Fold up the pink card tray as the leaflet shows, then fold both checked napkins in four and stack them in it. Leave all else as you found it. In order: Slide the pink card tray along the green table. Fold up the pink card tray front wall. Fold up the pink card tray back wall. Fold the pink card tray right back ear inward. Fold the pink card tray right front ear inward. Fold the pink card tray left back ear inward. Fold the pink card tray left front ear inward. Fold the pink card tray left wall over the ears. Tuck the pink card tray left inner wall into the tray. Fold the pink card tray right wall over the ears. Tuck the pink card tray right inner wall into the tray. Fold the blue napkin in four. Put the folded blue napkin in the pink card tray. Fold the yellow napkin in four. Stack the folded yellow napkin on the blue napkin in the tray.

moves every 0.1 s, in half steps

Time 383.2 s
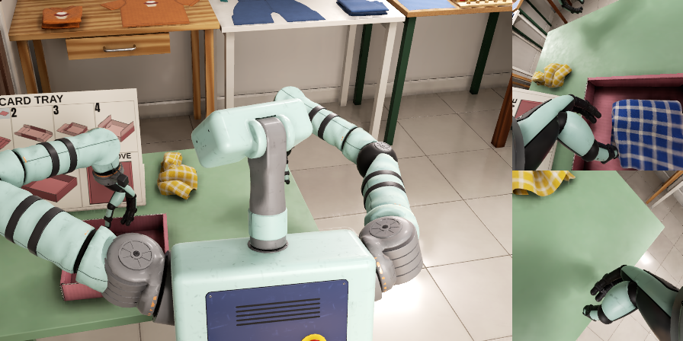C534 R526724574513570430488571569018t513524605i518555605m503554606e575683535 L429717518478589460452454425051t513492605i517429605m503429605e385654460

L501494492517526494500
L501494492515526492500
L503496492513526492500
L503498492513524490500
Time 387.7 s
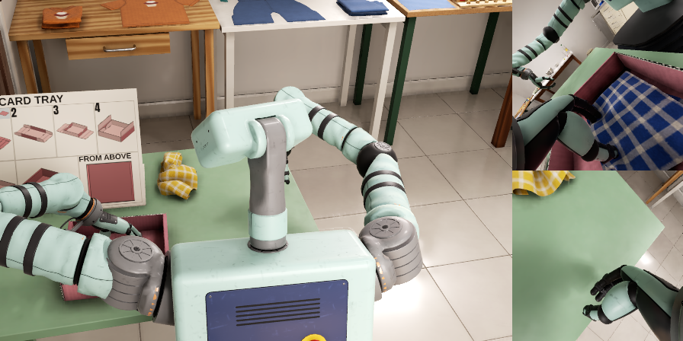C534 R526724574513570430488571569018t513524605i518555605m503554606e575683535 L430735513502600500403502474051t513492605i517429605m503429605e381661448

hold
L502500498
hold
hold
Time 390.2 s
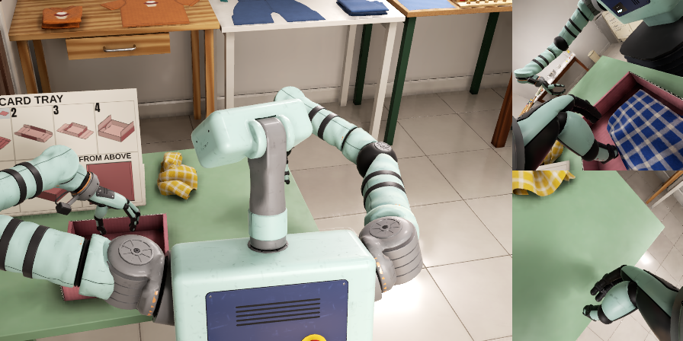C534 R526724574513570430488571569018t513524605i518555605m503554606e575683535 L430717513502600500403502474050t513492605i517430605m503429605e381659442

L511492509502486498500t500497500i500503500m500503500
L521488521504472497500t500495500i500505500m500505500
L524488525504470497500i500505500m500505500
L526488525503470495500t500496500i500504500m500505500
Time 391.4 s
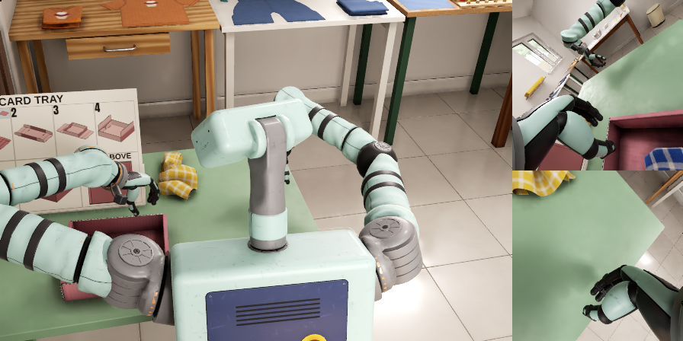C534 R526724574513570430488571569018t513524605i518555605m503554606e575683535 L443712529506599508440510421036t513485604i518437605m503436605e382657450

L523488523504468497500e511486537
L523488523506468497500
L527494522508468497500
L529500522510468499500
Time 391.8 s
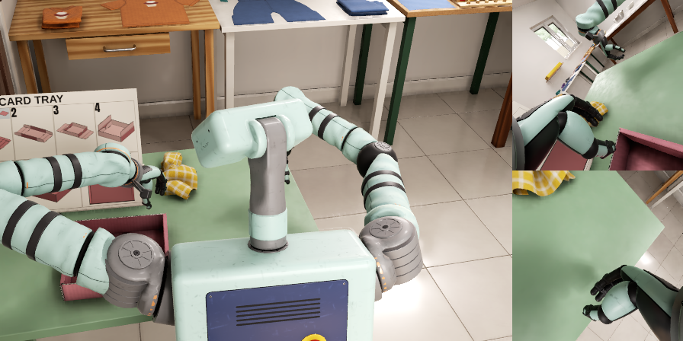C534 R526724574513570430488571569018t513524605i518555605m503554606e575683535 L448711534506599513458514410037t513485605i518436605m503436605e384655458

L530504524512470500500
L530504524512470500500
L530504524512470498500
L529504522512470498500
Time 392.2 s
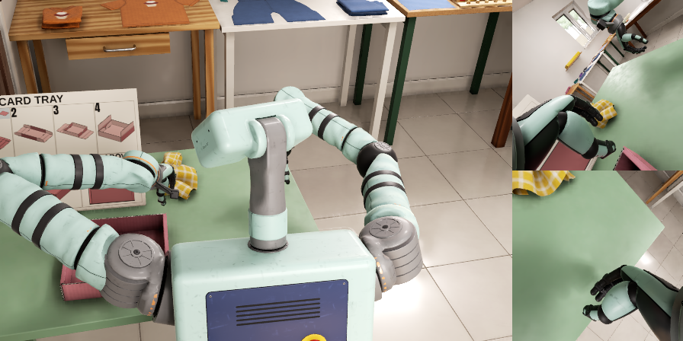C534 R526724574513570430488571569018t513524605i518555605m503554606e575683535 L455712541502597523482523404037t513485605i518436605m503436605e389655470

L529504522512468500500
L532504524512468500500
L532504524512470498500e550502572
L530504524512470498500e556498567
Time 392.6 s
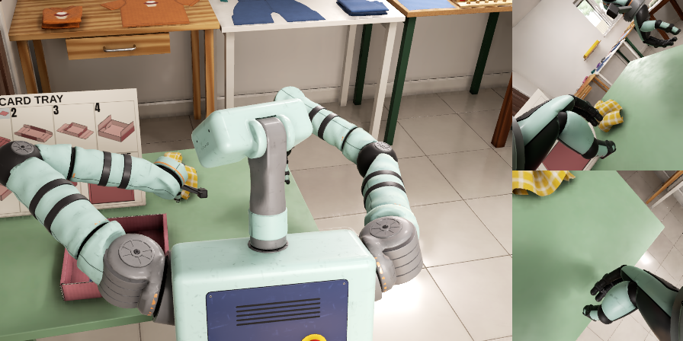C534 R526724574513570430488571569018t513524605i518555605m503554606e575683535 L461714547496595531506531405037t513485605i518436605m503436605e398655485

L529504522510470501500
L530504524510470501500
L528508526512470500500
L526514529512470502500
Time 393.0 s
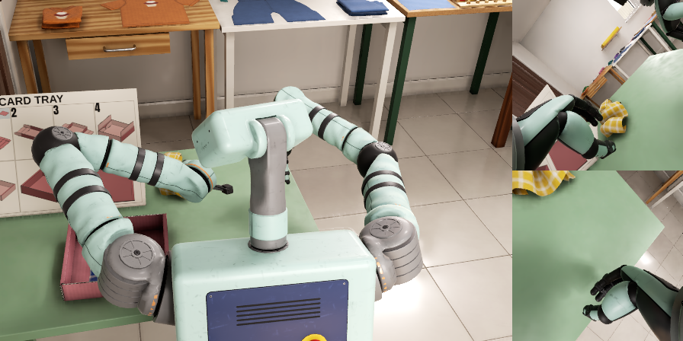C534 R526724574513570430488571569018t513524605i518555605m503554606e575683535 L467715552489593536525538411037t513485605i518436605m503436605e412656499

L523526533511470505500
L520536540511470507500
L516540544511470507500
L516536540511474505500
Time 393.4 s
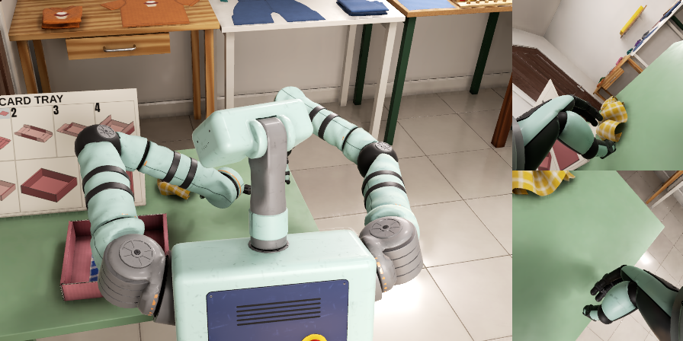C534 R527724574513570430488571569018t513524605i518555605m503554606e575683535 L471723563475588540545547424037t513485605i518436605m503436605e429661510

L509520523506484503500
hold
L497498496
hold
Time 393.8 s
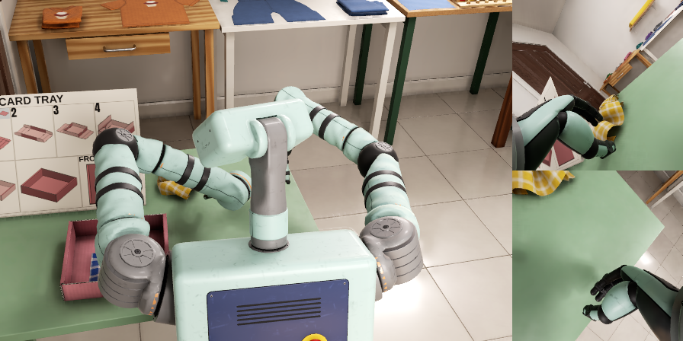C534 R527724574513570430488571569018t513524605i518555605m503554606e575683535 L473726566471587541549550429037t513485605i518436605m503436605e434664512

L500498498
hold
hold
hold
L497496496
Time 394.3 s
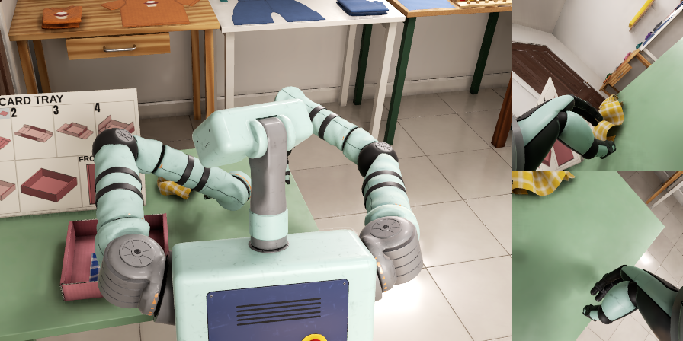C534 R527724574513570430488571569018t513524605i518555605m503554606e575683535 L473727566471587541549550429037t513485605i518436605m503436605e434664512

hold
hold
hold
L492502503502500500500t500505500i500494500m500495500
L487508508t500506500i500493500m500494500
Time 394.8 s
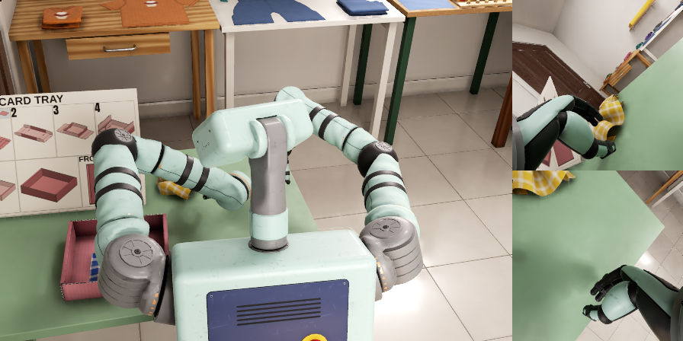C534 R527724574513570430488571569018t513524605i518555605m503554606e575683535 L472727566471587541549550429039t513486605i518435605m503435605e433665512

L485510510
L485510510502500500500t500503500
L485508508m500499500
L485508510
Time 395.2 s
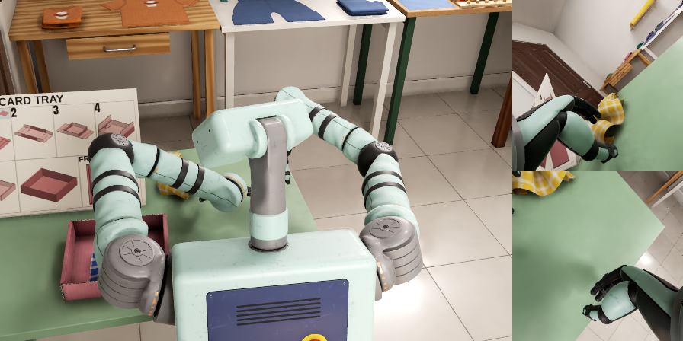C534 R527724574513570430488571569018t513524605i518555605m503554606e575683535 L468730569471586542549551429049t513491605i518430605m503430605e431667512

L485508510502500502500
L485508508
L483504508
L481500509
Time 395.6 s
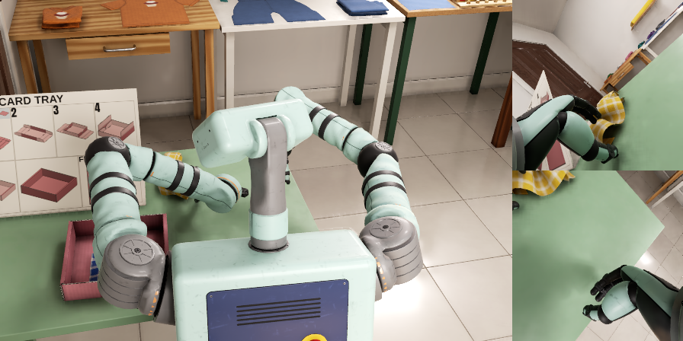C534 R527724574513570430488571569018t513524605i518555605m503554606e575683535 L465732572471586542549552430049t513491605i518430605m503430605e429669511

L479500507
L479498507
L481498507
L481498507
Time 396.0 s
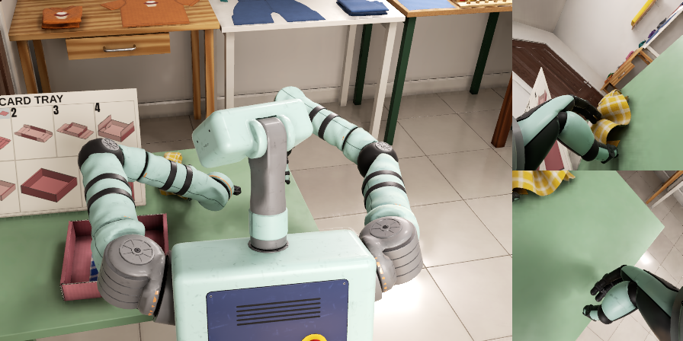C534 R527724574513570430488571569018t513524605i518555605m503554606e575683535 L460732574471586543549552430049t513491605i518430605m503430605e426670510

L488498504
hold
hold
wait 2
L499498496t500495500i500505500m500505500
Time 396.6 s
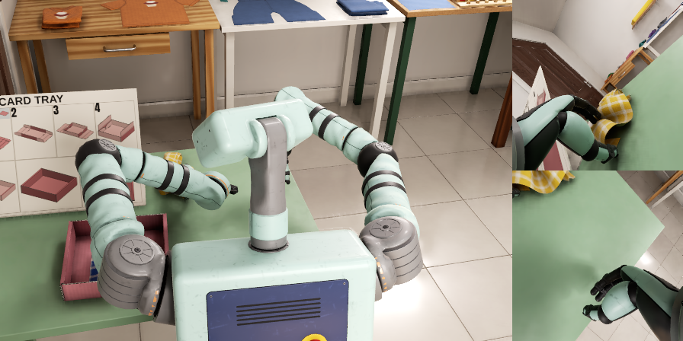C534 R527724574513570430488571569018t513524605i518555605m503554606e575683535 L459733575471586543549552430049t513491605i518430605m503430605e425670510

L497498494
L497496492t500495500i500505500m500505500e504496501
Lt500496500i500505500m500505500
L499496494t500496500i500505500m500505500
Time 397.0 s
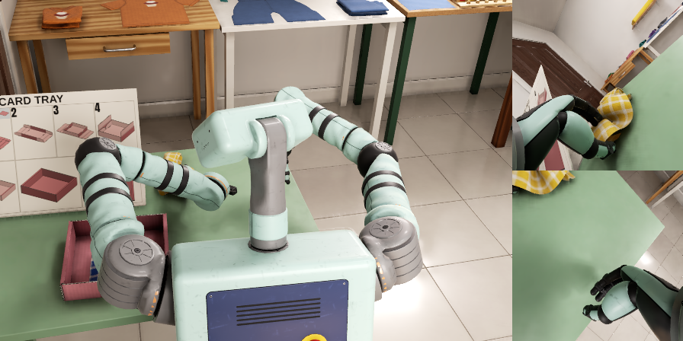C534 R526724574513570430488571569018t513524605i518555605m503554606e575683535 L458733574471586543549552430038t513486605i518436605m503436605e425669510

L497498492t500496500i500505500m500505500
L497498492t500496500i500505500m500505500
L497498494t500495500i500505500m500505500
L497496494t500495500i500505500m500505500
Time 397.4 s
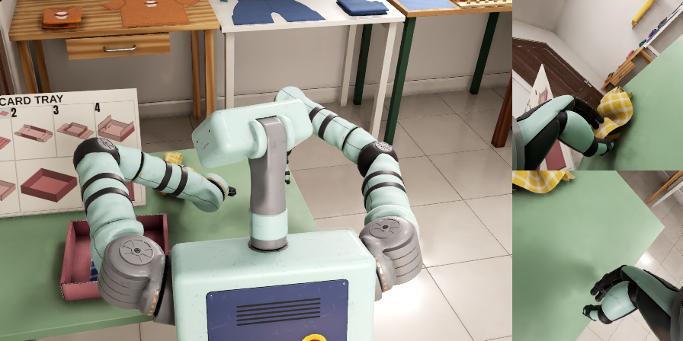C534 R526724574513570430488571569018t513524605i518555605m503554606e575683535 L458733573471586543549552430025t513481605i518443605m503443605e425669510

L497496494t500495500i500505500m500506500
Lt500495500i500505500m500506500
Lt500495500i500505500m500506500
Lt500495500i500505500m500506500
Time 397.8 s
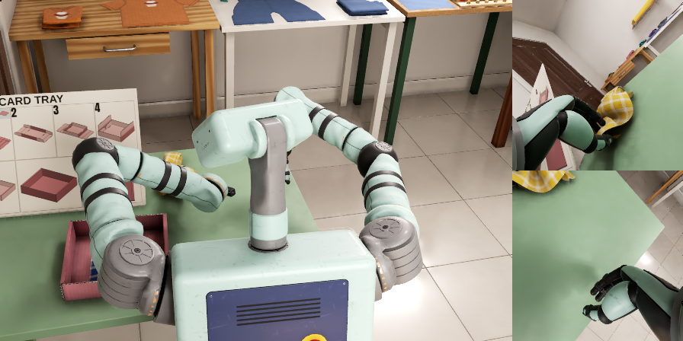C534 R526724574513570430488571569018t513524605i518555605m503554606e575683535 L457733573471586543549552430013t513475605i518449605m503450606e424669509

Lt500495500i500505500m500506500
Lt500494500i500505500m500506500
Lt500494500i500505500m500506500
Lt500494500i500506500m500506500
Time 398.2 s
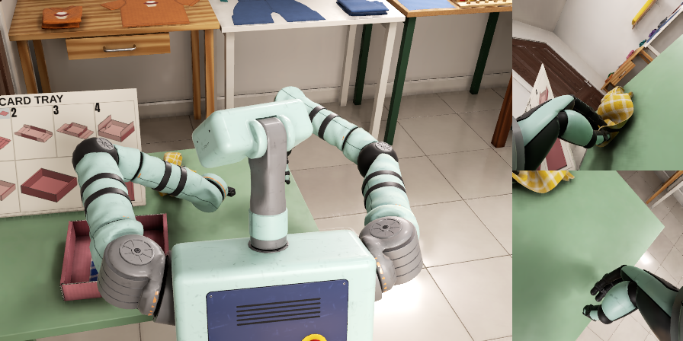C534 R526724574513570430488571569018t513524605i518555605m503554606e575683535 L457733573471586543549552430000t513469605i518455606m503457606e424669509

Lt499494499i500506499m500506499
Lt499494499i500506498
Lt500493499i500506498
Lt500494498i500503499
Lt501489496i499506498m501505497
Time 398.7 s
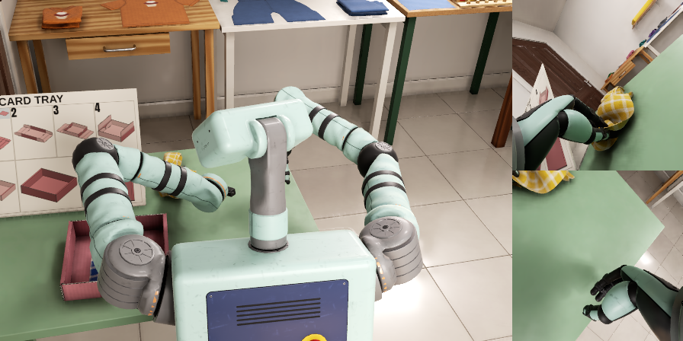C534 R526724574513570430488571569018t513524605i518555605m503554606e575683535 L457733573471586543549552430000t513467606i518458606m503459606e424669509

Lt501484494i498510496m501507496
hold
hold
hold
R503492495508498503500t500495500i500505501m500506500 L507486493500502500500
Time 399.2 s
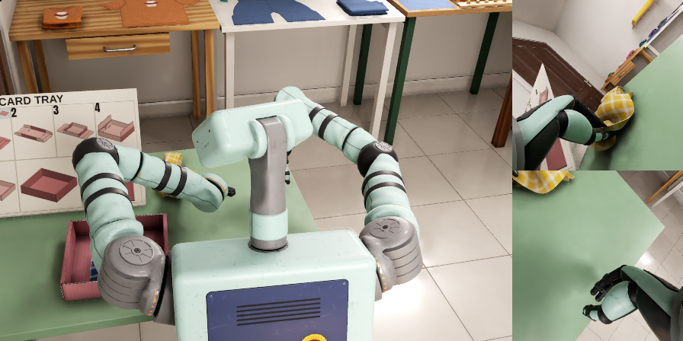C534 R526724574513570430488571569018t513524605i518555605m503554606e575683535 L457733573471586543549552430000t512467605i517458605m503460606e424669509

R507488493515496506500t500491500i500509501m500510500 L515476490500504498500
R511488492517496508500i500508500 L519472491500506498500
R509488493517498508500 L519474491498506500500
R509488493515498508500 L517476490498506500500
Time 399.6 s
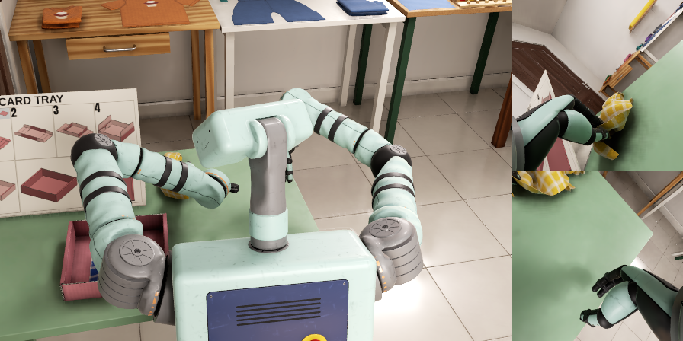C534 R528722574511579440483561578035t513516605i518563605m503563606e584684533 L461728571473586543546551427000t512467605i517458605m503460606e424666509

R509488495515496508500 L517476490500506500500
R507488493515496508500 L519476489500506498500
R507488493517496508500 L519476489498506498500
R509490493517496508500 L521478489498506500500
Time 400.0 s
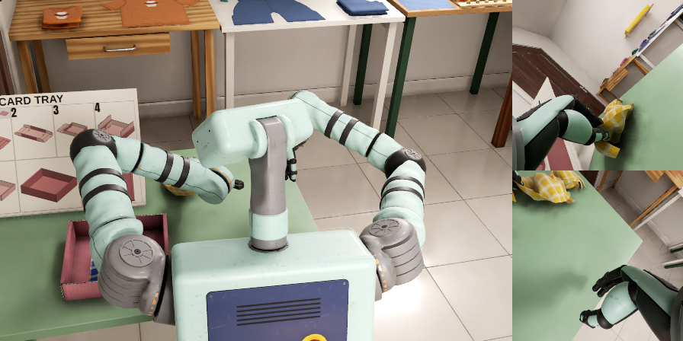C534 R530721573508587451477549584036t513515605i518564605m503564606e591685531 L465723570476587543543549425000t512467605i517458605m503460606e424663508

R509488493515496508500 L521480489500508500500
R507490493515496506500 L521480491500508498500
R507488495517496506500 L523480489498506498500
R507488493517496508500 L525480489498506500500
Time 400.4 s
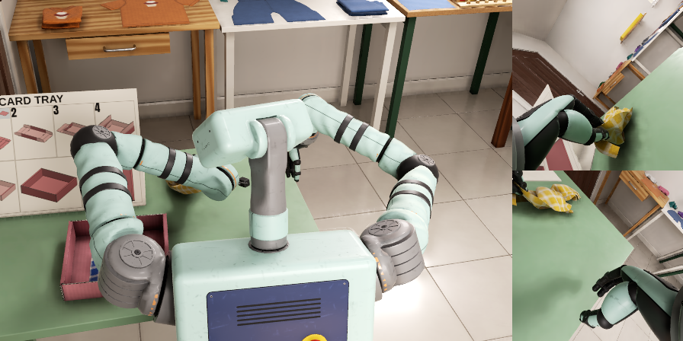C534 R532719573504593463472536589036t513515605i518564605m503564606e598687529 L470719568479587544539549422000t512467605i517458605m503460606e425660508

R509490493517496508500 L523480489498508500500
R509490493515496508500 L522482487498508498500e508488499
R507490493515496508500 L522482487498508498500
R507490493515496508500 L522480487500508498500
